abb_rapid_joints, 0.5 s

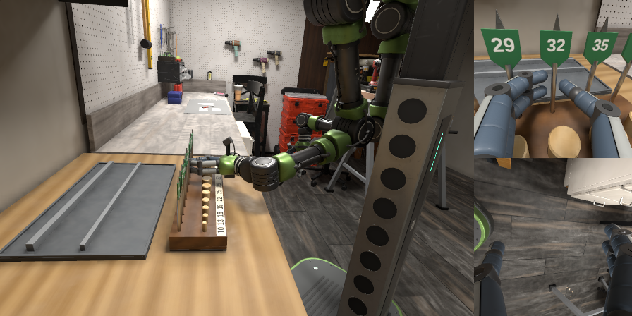R joints 5 -10 100 12 -106 19, 416 -230 691, 37 -5 -93, 84 -41 36, 126, tips 0 -75 146, 12 74 147, -12 74 147. L joints 76 -32 111 88 -77 -10, 341 461 880, 79 61 -6, 61 -79 -5, 14, tips 0 16 146, 12 -15 146, -12 -15 147. Torso joints 595. Base. Camera -289 910 1177, 66 -67 -34, -70 -71 6
T_ROB_R: MoveAbsJ [5.0,-10.3,100.4,12.1,-105.9,19.0], vmax, fine, tool0;
T_ROB_R: g_MoveTo 126.1;
T_ROB_R: Set_thumb [0.0,-74.9,145.6];
T_ROB_R: Set_index [11.5,73.7,146.7];
T_ROB_R: Set_middle [-11.5,73.7,146.7];
T_ROB_L: MoveAbsJ [75.6,-31.7,111.1,87.5,-77.1,-9.7], vmax, fine, tool0;
T_ROB_L: g_MoveTo 14.1;
T_ROB_L: Set_thumb [0.0,16.2,146.0];
T_ROB_L: Set_index [11.5,-15.3,146.4];
T_ROB_L: Set_middle [-11.5,-14.7,147.0];
Set_torso [594.6];
Set_base [0.0,0.0,0.0];

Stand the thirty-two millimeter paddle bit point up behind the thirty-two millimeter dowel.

T_ROB_R: Set_index [11.5,73.6,146.7];
T_ROB_R: Set_middle [-11.5,73.6,146.7];
T_ROB_L: MoveAbsJ [85.6,-39.2,120.9,85.7,-86.6,-8.0], vmax, fine, tool0;
T_ROB_L: g_MoveTo 13.9;
T_ROB_L: Set_thumb [0.0,15.5,146.0];
T_ROB_L: Set_index [11.5,-15.0,146.5];
T_ROB_L: Set_middle [-11.5,-14.3,147.0];
Set_base [0.1,0.0,0.0];
